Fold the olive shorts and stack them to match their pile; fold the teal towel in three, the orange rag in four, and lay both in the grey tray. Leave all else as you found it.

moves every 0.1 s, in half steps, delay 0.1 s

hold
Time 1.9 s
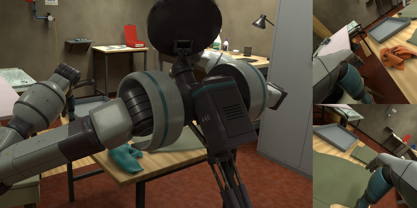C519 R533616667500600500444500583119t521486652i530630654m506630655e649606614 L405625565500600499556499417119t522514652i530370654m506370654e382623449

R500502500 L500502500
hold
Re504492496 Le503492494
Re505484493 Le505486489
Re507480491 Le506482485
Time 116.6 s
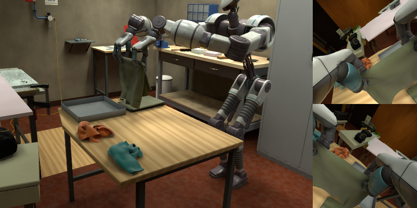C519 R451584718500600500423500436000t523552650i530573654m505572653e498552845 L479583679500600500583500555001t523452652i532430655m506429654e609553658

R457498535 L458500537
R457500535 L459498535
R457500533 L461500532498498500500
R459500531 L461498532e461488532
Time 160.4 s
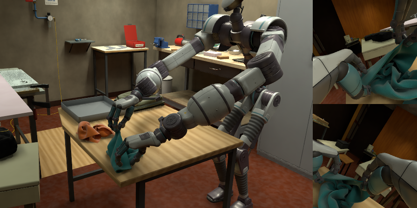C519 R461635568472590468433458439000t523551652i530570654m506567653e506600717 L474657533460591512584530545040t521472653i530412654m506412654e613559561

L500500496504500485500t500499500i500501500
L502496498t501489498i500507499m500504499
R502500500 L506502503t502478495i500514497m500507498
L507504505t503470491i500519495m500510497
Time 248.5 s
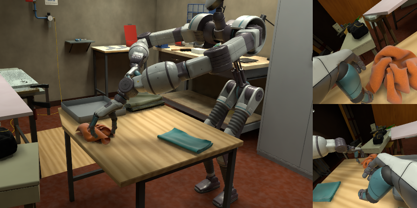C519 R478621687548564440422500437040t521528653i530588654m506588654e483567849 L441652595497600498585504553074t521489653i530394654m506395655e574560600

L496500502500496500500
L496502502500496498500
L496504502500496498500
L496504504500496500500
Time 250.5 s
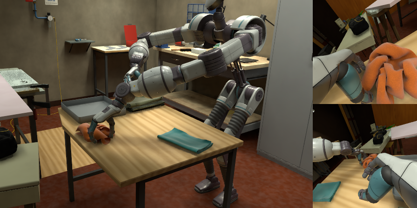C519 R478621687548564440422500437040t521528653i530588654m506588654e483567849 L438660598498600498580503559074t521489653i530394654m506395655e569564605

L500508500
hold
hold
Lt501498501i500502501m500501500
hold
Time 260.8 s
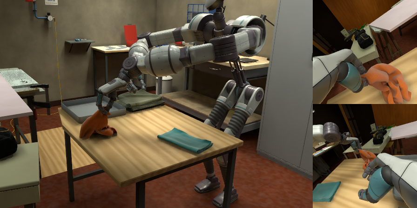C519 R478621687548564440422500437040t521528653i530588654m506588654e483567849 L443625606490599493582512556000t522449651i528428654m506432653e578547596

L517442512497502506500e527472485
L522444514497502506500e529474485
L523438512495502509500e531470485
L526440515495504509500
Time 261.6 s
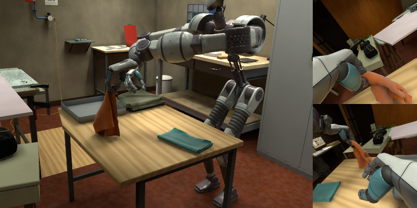C519 R478621687548564440422500437040t521528653i530588654m506588654e483567849 L452600611478597486582526552000t522449651i528428654m506432653e591536589

L530438515497504506500
L530438515497502506500
L528440513495502509500e531478491
L528442513495504509500e529474493
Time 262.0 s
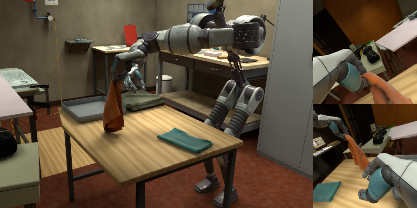C519 R478621687548564440422500437040t521528653i530588654m506588654e483567849 L458587615472595483581533549000t522449651i528428654m506432653e599531587

L525442511495504509500e531474493
L525440511495504509500
L525442509495502509500
L523444508495502509500
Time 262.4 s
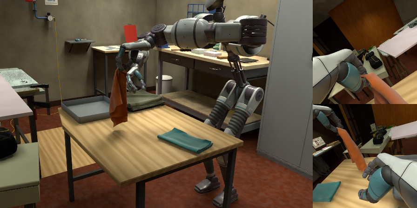C519 R478621687548564440422500437040t521528653i530588654m506588654e483567849 L464574617465592480580540545000t522448651i528428654m506432653e606526585

L521446508495504509500
L519448508495504509500e528484495
L519450506495504509500e526480497
L519452506495504509500e526482497
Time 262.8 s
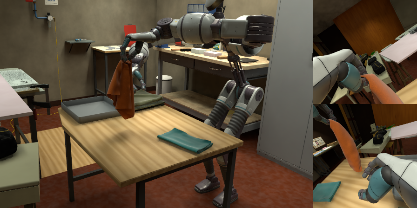C519 R478621687548564440422500437040t521528653i530588654m506588654e483567849 L468562618458588478578547542000t522448651i528428654m506433653e611524583

L519456504497502508500
L517456504497502508500
L514458502497502506500
L512462503497502506500
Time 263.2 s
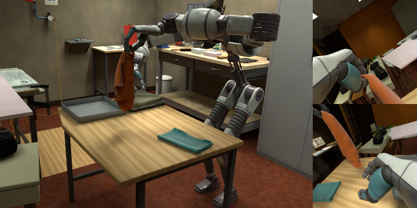C519 R478621687548564440422500437040t521528653i530588654m506588654e483567849 L471553619453585476575553539000t522448651i528428654m506433653e617521583

L512466503497502506500e518492498
L510472501497502506500e520488498
L506482501e512492499
hold
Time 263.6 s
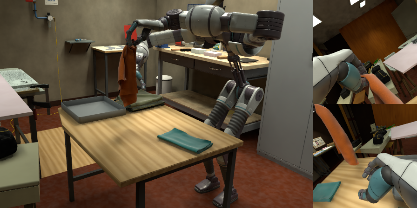C519 R478621687548564440422500437040t521528653i530588654m506588654e483567849 L473546619449582475573557536000t522448651i528428654m506433653e620519582

hold
hold
hold
hold
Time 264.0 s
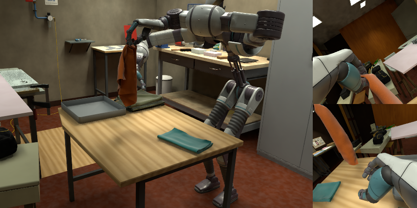C519 R478621687548564440422500437040t521528653i530588654m506588654e483567849 L473546619449582475573557536000t522448651i528428654m506433653e621519582

hold
hold
hold
hold
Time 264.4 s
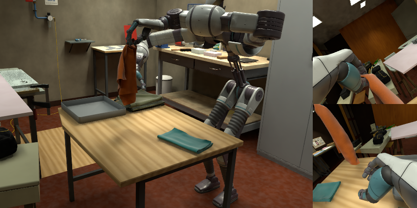C519 R478621687548564440422500437040t521528653i530588654m506588654e483567849 L474546619449582475573557536000t522448651i528428654m506433653e621519582

hold
hold
hold
hold
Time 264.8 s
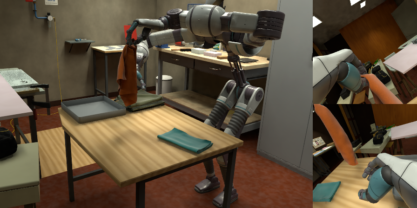C519 R478621687548564440422500437040t521528653i530588654m506588654e483567849 L474546619449582475573557536000t522448651i528428654m506433653e621519582

hold
hold
hold
hold
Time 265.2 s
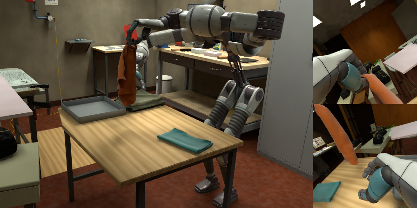C519 R478621687548564440422500437040t521528653i530588654m506588654e483567849 L474546619449582475573557536000t522448651i528428654m506433653e621519582

hold
hold
hold
hold
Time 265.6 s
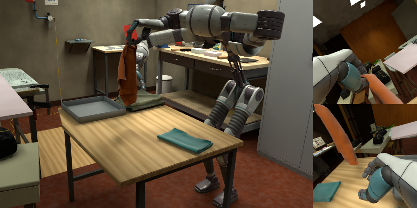C519 R478621687548564440422500437040t521528653i530588654m506588654e483567849 L474546619449582475573557536000t522448651i528428654m506433653e621519582

hold
hold
hold
hold
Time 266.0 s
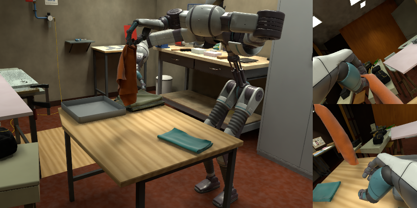C519 R478621687548564440422500437040t521528653i530588654m506588654e483567849 L474546619449582475573557536000t522448651i528428654m506433653e621519582

hold
hold
hold
hold
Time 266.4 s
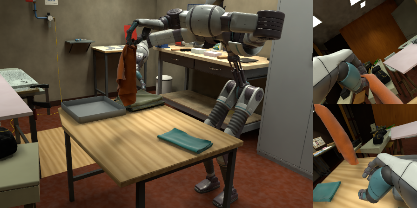C519 R478621687548564440422500437040t521528653i530588654m506588654e483567849 L474546619449582475573557536000t522448651i528428654m506433653e621519582

hold
hold
hold
hold
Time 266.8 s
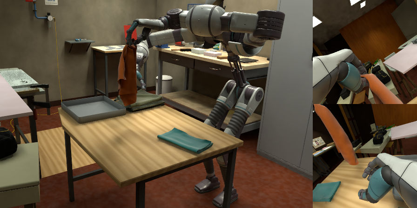C519 R478621687548564440422500437040t521528653i530588654m506588654e483567849 L474546619449582475573557536000t522448651i528428654m506433653e621519582

hold
hold
hold
hold
hold
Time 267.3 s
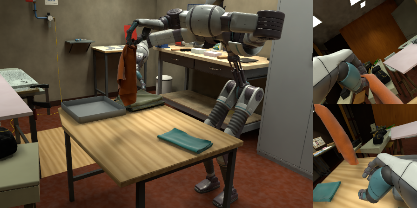C519 R478621687548564440422500437040t521528653i530588654m506588654e483567849 L474546619449582475573557536000t522448651i528428654m506433653e621519582

hold
hold
hold
hold
R500500496500500496500 L500498498500504500500
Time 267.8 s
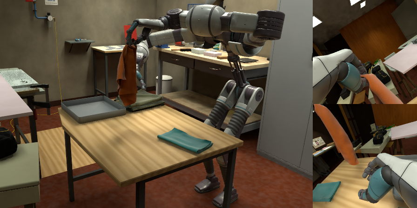C519 R478621687548564440422500437040t521528653i530588654m506588654e483567849 L474546619449582475573557536000t522448651i528428654m506433653e621519582

R497500490499502492500 L498496498500510500500
R495500487497502492500 L498496496500512500500
R497502486497504492500 L498496496500512500500
R495502487497504490500 L498496496500514500500
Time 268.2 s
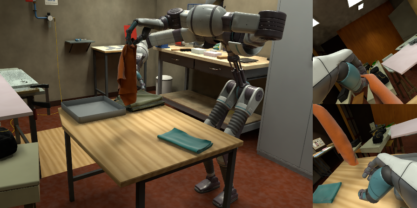C519 R478621685550562439422502438040t521528653i530588654m506588654e482568848 L473545619447582477575557532000t522448651i528428654m506433653e623520582

R495500487497504490500 L496496496500516500500
R492500485497504488500 L496496496500516500500
R494502483497504488500 L496496496500516502500
R494502483497506488500 L496496496502518502500
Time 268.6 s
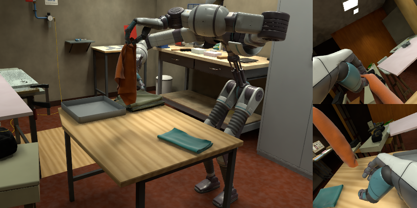C519 R477621682553556436420507440040t521528653i530588654m506588654e481569845 L472544619446582483579557524000t522448651i528428654m506433653e626520581

R494502483497506488500 L495496494502518500500
R494500483495506487500 L495494494500518500500
R492500481495506487500 L496494496500520502500e516490500
R492502481495506487500 L493496495500520502500
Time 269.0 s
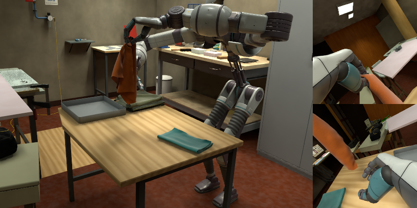C519 R475621678555549433419513443040t521528653i530588654m506588654e480572843 L471543618444582490581557514000t522448651i528428654m506433653e629520581

R492500479495506487500 L493494495500520500500
R494502479496506484500 L493494495502522500500
R492502479496506484500 L493492495502522500500
R492502479494506485500 L493494493500522500500
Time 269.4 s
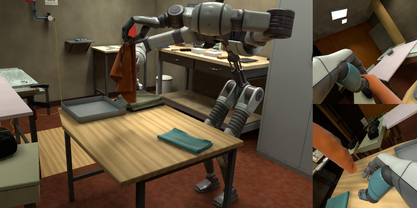C519 R474620674557541429418519446040t521528653i530588654m506588654e479575839 L469542618443582499582557501000t523448651i528428654m506433653e631517582

R492502479494506485500e494510483 L493494493500522500500
R494502479496506484500e494510481 L493494493500520500500e496484504
R493502477496506484500e496514482 L491492493500520500500e492516497
R491502477495508487500e498516482 L491494493500520500500
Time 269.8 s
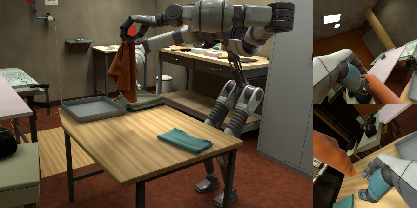C519 R472620669558532425419527448040t521528653i530588654m506588654e478577835 L468541617444582508581557488000t523448651i528428654m506433653e631511583

R491502477494508485500e498516482 L491496493502522500500
R493502477494506485500e500518482 L491496493502522500500
R494502479494506485500 L491496495500522500500
R492502479494506485500 L491494495500522502500
